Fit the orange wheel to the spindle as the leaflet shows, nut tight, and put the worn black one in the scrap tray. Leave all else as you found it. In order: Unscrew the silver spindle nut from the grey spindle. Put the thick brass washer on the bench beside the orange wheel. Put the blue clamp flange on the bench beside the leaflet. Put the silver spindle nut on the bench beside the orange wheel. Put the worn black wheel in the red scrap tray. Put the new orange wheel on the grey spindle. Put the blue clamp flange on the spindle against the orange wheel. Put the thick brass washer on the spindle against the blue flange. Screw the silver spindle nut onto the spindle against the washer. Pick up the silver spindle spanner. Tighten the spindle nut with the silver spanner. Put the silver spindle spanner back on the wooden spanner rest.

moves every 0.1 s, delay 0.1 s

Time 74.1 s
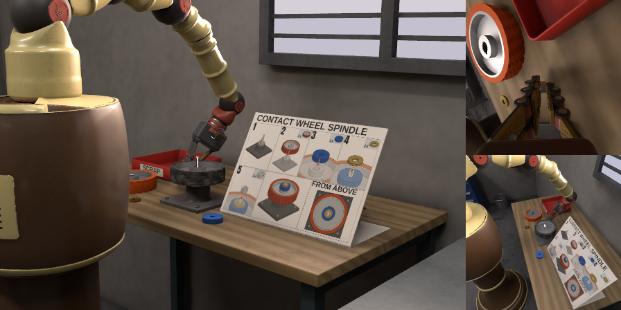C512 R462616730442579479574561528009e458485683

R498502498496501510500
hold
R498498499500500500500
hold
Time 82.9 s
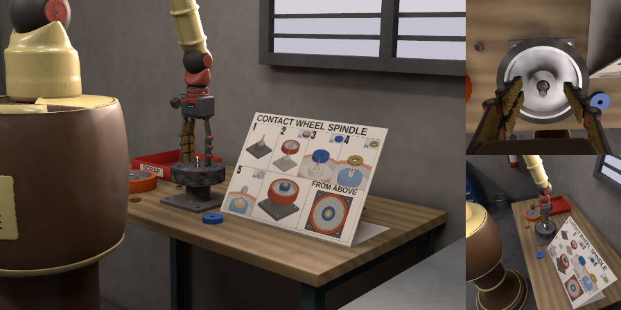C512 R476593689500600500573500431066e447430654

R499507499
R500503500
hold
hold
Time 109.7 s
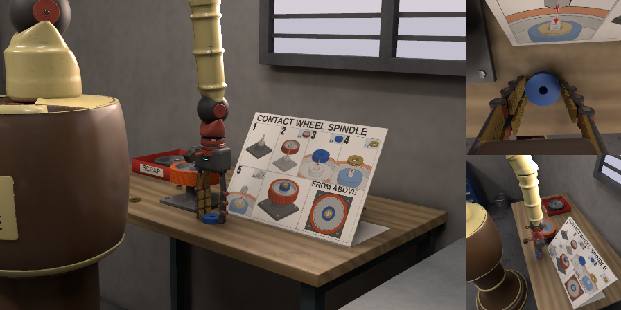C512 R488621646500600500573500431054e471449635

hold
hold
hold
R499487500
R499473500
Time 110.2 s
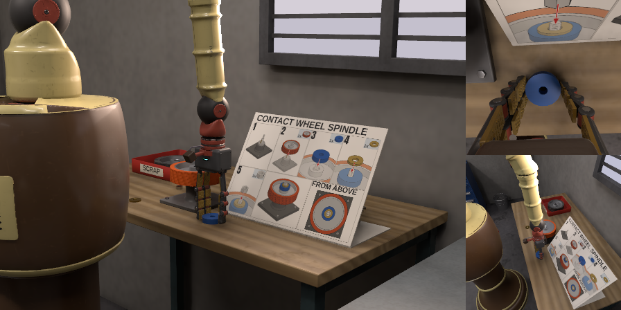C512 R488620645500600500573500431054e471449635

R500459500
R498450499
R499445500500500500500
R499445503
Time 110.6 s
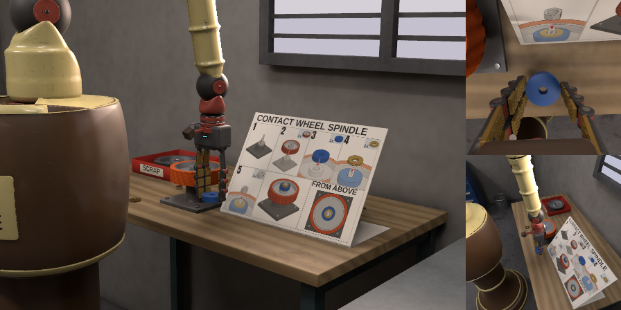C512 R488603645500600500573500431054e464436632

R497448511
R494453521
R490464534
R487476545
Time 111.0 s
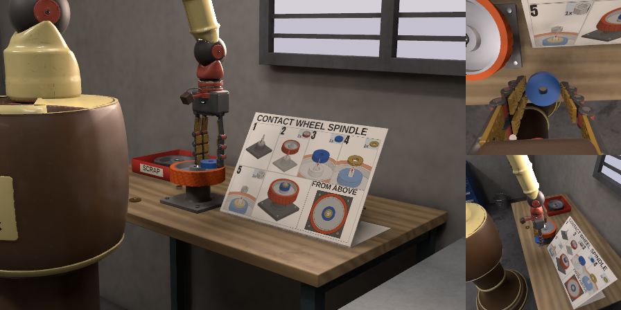C512 R487582652501600500573500431054e452419629

R485488550
R485495552
R485499551
R485499549
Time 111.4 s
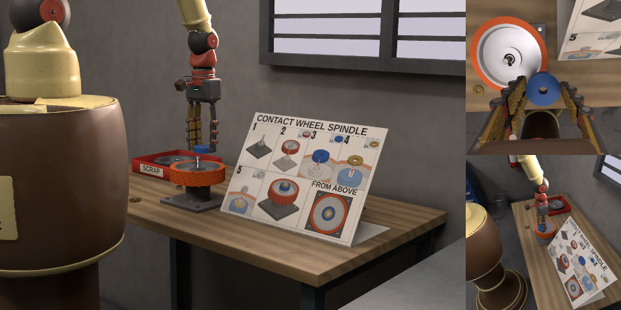C512 R481578673500600499573499431054e445417638

R487504540
R490510529
R495513516
R498512506
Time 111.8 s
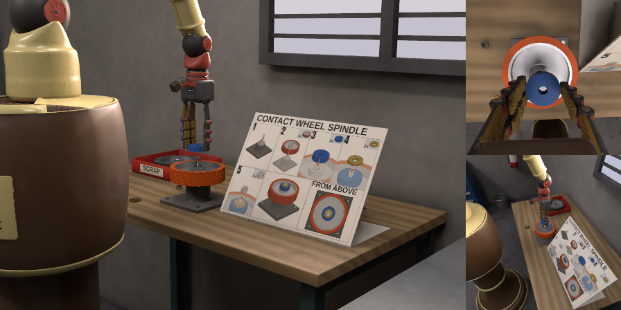C512 R476582689500600499573500431054e442421648

R500506500
R499501498
hold
hold
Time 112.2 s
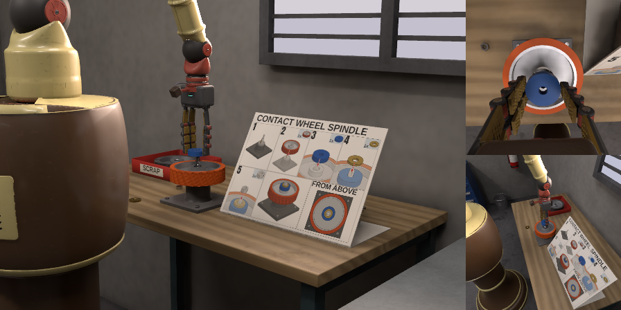C512 R476585689500600500573500431054e443424650

hold
R500500500
R500502500
R500503500
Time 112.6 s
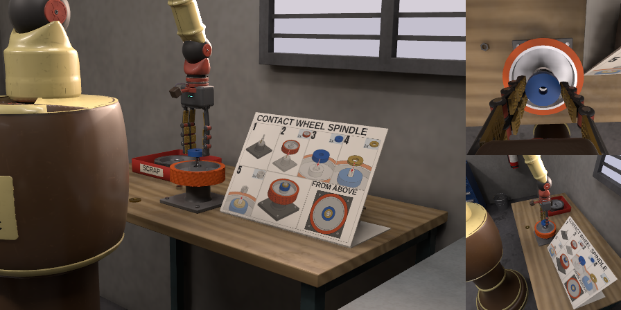C512 R476585690500600500573500431054e443424650

R499502499
R499502499
R499503499
R499503499
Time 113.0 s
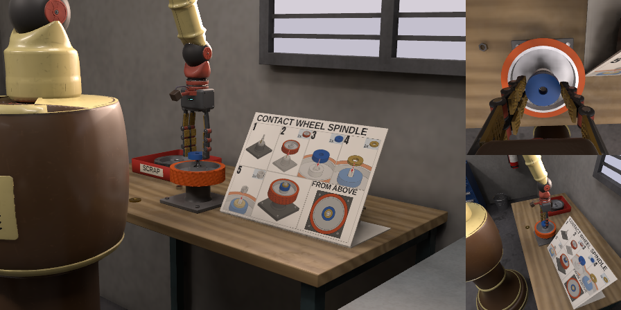C512 R476587690500600500573500431054e444426651

R499503499
R499503500
R499503500
R500502499
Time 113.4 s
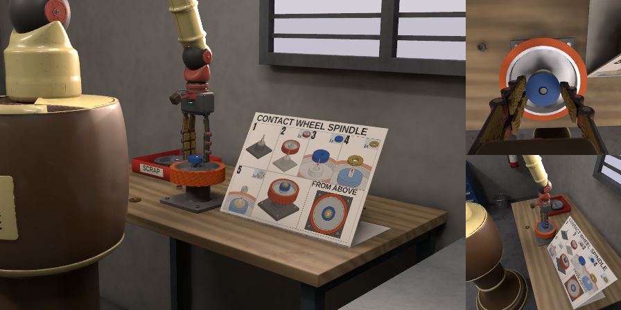C512 R476590690500600500573500431054e445427652

R499502499
R499503499
R499503499
R499503499
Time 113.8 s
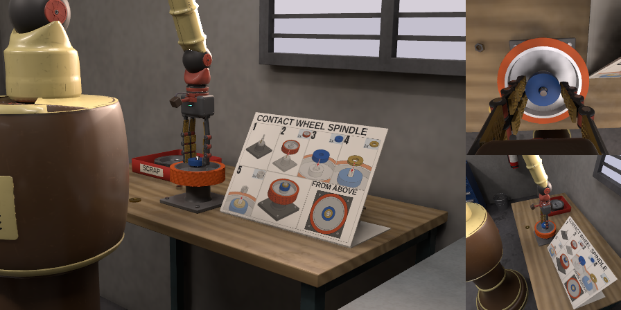C512 R476592690500600500573500431054e446429653

R499502499
R499501499
hold
hold
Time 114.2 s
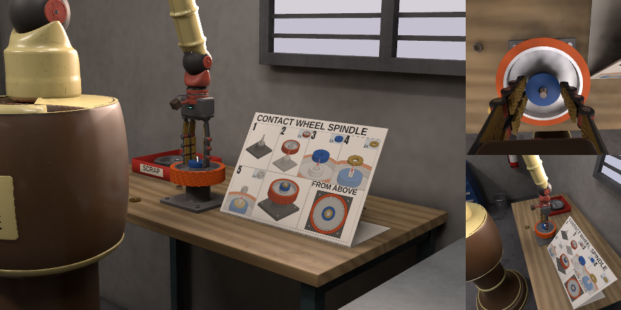C512 R476593690500600500573500431054e446430654

R499498499
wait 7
R499498499500500500513
hold
hold
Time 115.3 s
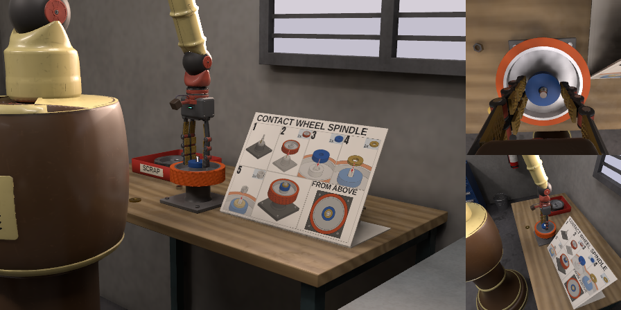C512 R476593690500600500573500431054e446430654

hold
hold
hold
hold
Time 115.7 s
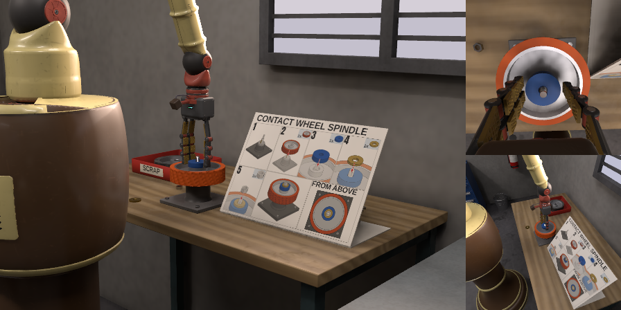C512 R476593689500600500573500431067e446430654

hold
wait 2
R499489499
R499478499500500499483
R499468500
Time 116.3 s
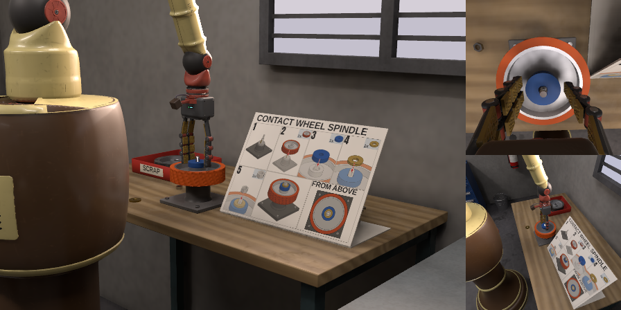C512 R476592689500600500573500431067e446429653

R494466500500500500500
R477475502
R459488503
R448496504
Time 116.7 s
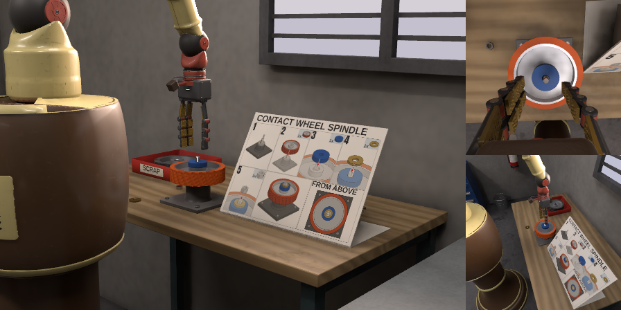C512 R472579690501600501573500431056e439420648

R447498505
R448501505
R449505504
R452514503
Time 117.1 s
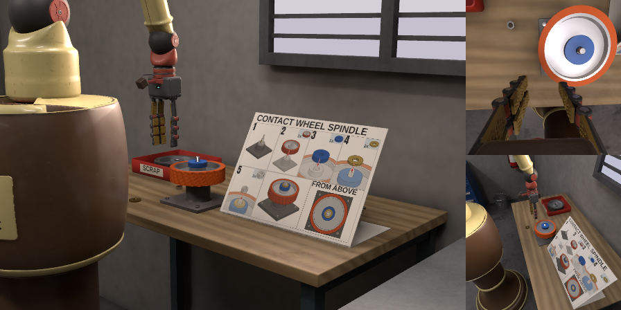C512 R450579692501600500573499431050e427417651

R457524503
R467535502
R477542501
R487547500
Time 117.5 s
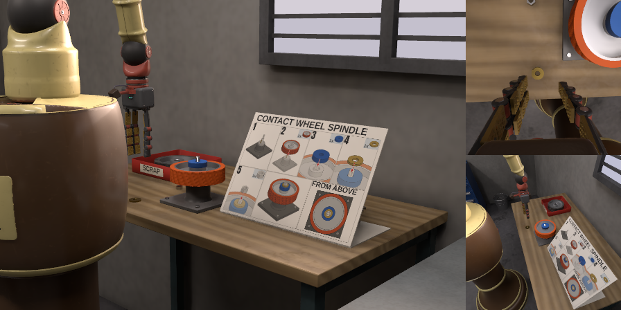C512 R432589694501600500573499431050e419422659

R495547499
R499541498
R500533498
R500523498
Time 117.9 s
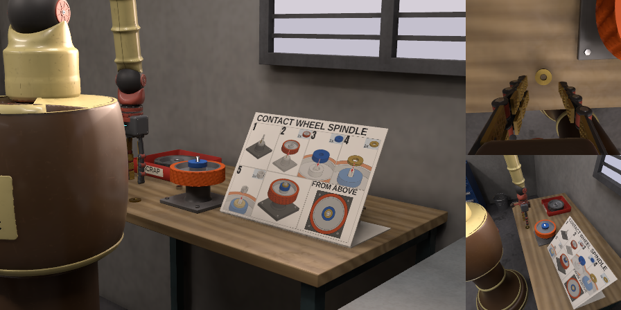C512 R429609694500600499573499432050e421438670

R500515498
R501506499
hold
R501499499
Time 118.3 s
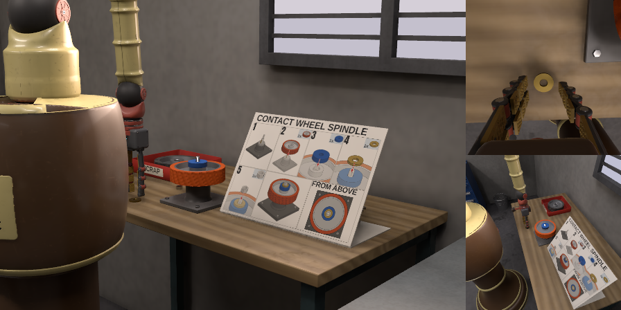C512 R429616694500600500573500431050e422445673

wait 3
R501498499
R502498499
hold
hold
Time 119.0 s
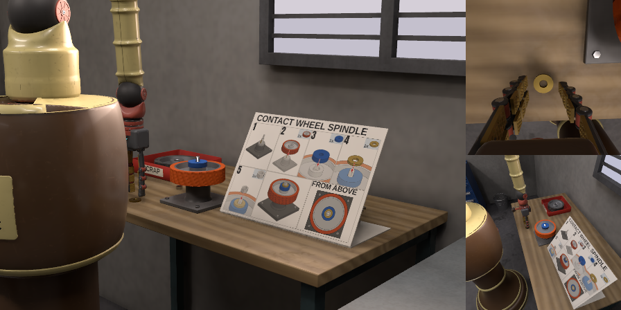C512 R429616694500600500573500431050e422445673

hold
R500504499
R500510499
R500511498
